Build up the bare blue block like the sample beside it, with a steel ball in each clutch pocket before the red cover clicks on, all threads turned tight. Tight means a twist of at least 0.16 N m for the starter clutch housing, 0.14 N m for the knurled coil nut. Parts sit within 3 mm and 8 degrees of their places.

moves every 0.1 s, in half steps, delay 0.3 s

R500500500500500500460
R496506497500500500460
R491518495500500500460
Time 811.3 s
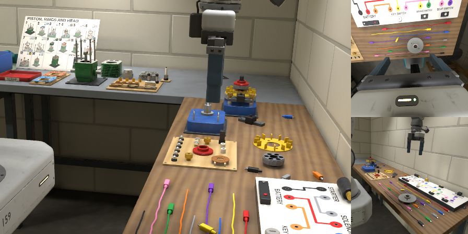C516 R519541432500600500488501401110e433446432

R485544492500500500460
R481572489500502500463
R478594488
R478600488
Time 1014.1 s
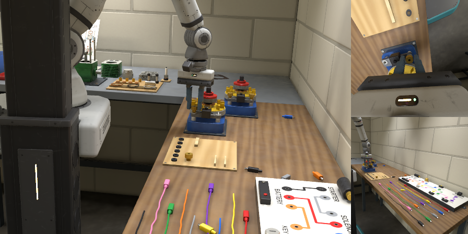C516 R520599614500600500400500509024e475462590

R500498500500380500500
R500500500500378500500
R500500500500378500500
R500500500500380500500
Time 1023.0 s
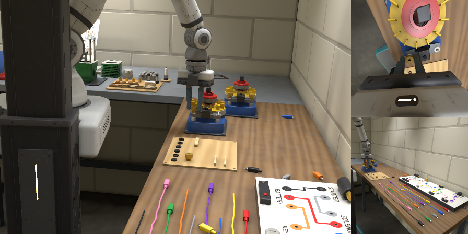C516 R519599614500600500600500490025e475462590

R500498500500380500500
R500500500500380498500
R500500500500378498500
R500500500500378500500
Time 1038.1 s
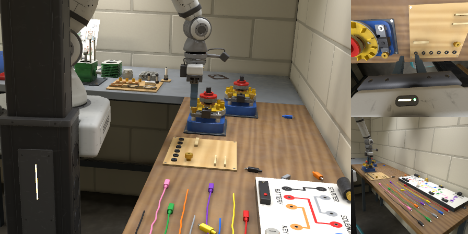C516 R518591589500600501496501400029e468454574

R492532396498476500500
R492534397498476500500
R491536399498476500500
R493534412500480500500
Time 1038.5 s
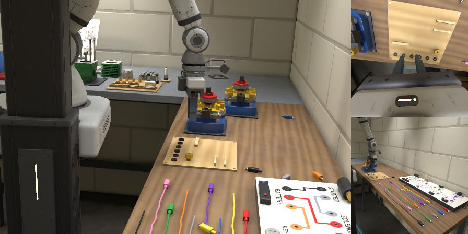C516 R516597568501600501513501401029e472456565

R495532428500484500500
R497528451498488500500
R498524471
R500514488
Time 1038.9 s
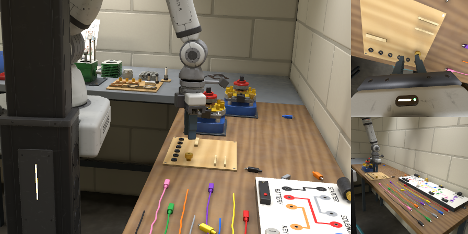C516 R515603550501600501527501404029e478459554

R501506496
hold
R500500500
hold
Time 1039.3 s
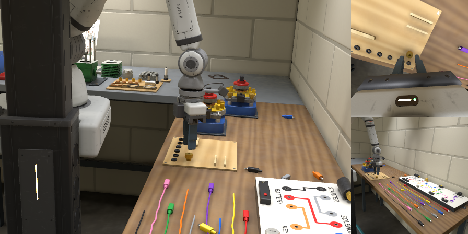C516 R515607546501600500530500405029e481462552

hold
R500520500
R500538500
R500540500
R500526500
hold
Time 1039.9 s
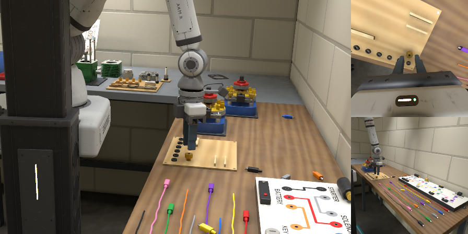C516 R514609546501600500530500405029e484464551

hold
R502500500
hold
hold
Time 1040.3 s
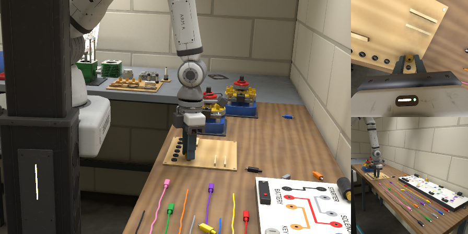C516 R514614546501600500530500404029e487466550

hold
R500500500500498500471
hold
hold
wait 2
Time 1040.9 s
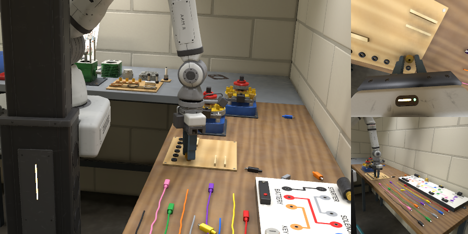C516 R515614546501600500530500405021e487467550

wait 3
R504478513500492500500
R510458528500482500500
R517448549500472500500
R524454565500466500500
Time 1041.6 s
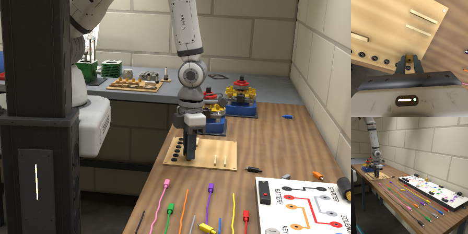C516 R515613546501600500532500405020e486466551

R531460576500462500500
R532462580500462500500
R530466582502462500500
R530468580502462500500
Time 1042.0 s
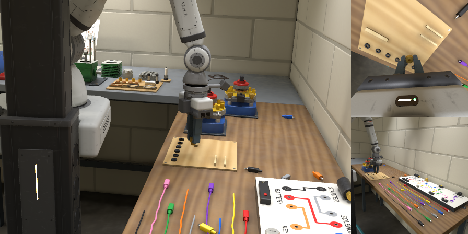C516 R519603558501600500552499415020e480460560

R532470580502460500500
R534470582500460500500
R531474584500462500500
R531476584500462500500
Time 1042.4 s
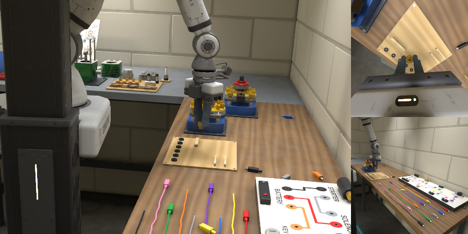C516 R525597574500600500573500432020e477459568

R531480584502462500500
R533482584502462500500
R533488584500462500500
R532494582500462500500
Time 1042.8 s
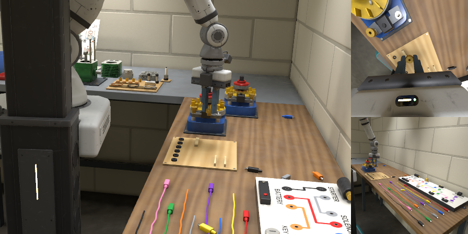C516 R532592591500600500589500454020e477460576

R527506571500466500500
R522516556502472500500
R513524534502482500500
R505526517500490498500
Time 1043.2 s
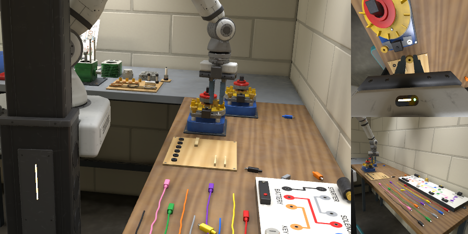C516 R538591608500600500598500478020e480463584

R501518504500496498500
hold
R500500498
hold
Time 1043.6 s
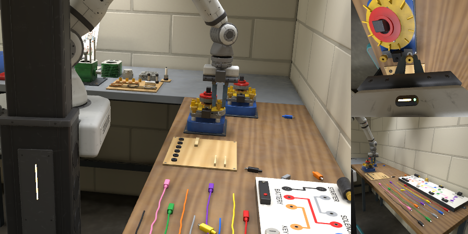C516 R539595612500600500599500487020e483467588

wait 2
R500502500
R500506500
R500510500
R500510500
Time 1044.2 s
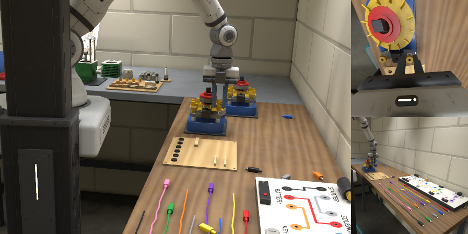C516 R539595612500600501599500487020e483467588

R500512500
R500512500
hold
R500500500
